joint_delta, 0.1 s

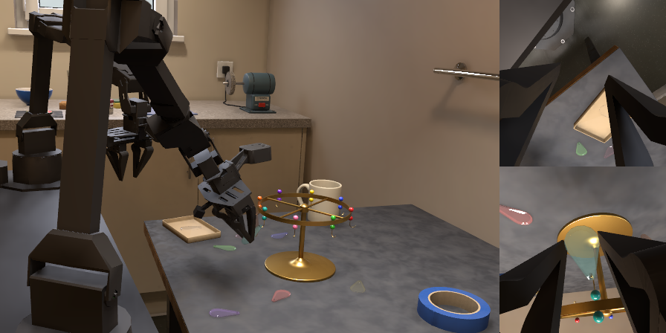R joints 51 11 116 -40 39 74, 388 -193 89, 52 1 -85, -8 100 -4, 27. L joints 63 13 99 0 73 3, 237 125 129, -3 7 -100, 87 49 1, 38. Camera 11 -1043 436, 39 89 -23, 92 -40 5

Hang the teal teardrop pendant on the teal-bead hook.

R499505500492494509499
